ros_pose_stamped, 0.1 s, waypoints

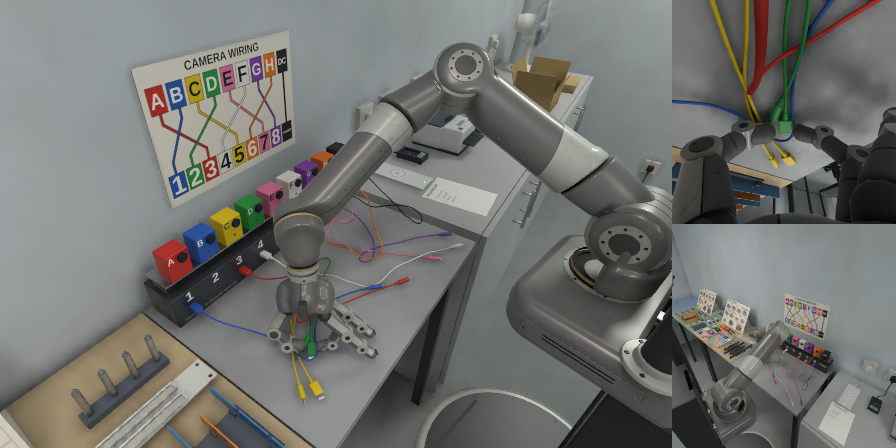R 404 428 861, -22 11 -97, -66 -75 6, 21, tips 0 -23 156, 30 125 157, 0 21 160, -30 123 158. Base. Camera 1 725 1558, 59 -54 -60, -67 -75 1
pose: {position: {x: 0.4037, y: 0.4285, z: 0.8610}, orientation: {x: -0.928, y: 0.351, z: 0.123, w: 0.015}}
gripper: {position: 0.0207}
thumb: {thumb_x: 0.0000, thumb_y: -0.0226, thumb_z: 0.1564}
index: {index_x: 0.0303, index_y: 0.1248, index_z: 0.1569}
middle: {middle_x: 0.0000, middle_y: 0.0215, middle_z: 0.1604}
ring: {ring_x: -0.0303, ring_y: 0.1234, ring_z: 0.1582}
base: {forward: 0.0000, left: 0.0000, turn_left: 0.000}

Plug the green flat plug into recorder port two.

pose: {position: {x: 0.4044, y: 0.4277, z: 0.8618}, orientation: {x: -0.924, y: 0.357, z: 0.136, w: -0.021}}
gripper: {position: 0.0231}
thumb: {thumb_x: 0.0000, thumb_y: -0.0234, thumb_z: 0.1593}
index: {index_x: 0.0303, index_y: 0.1243, index_z: 0.1578}
middle: {middle_x: 0.0000, middle_y: 0.0195, middle_z: 0.1599}
ring: {ring_x: -0.0303, ring_y: 0.1250, ring_z: 0.1566}
base: {forward: -0.0001, left: 0.0000, turn_left: 0.000}
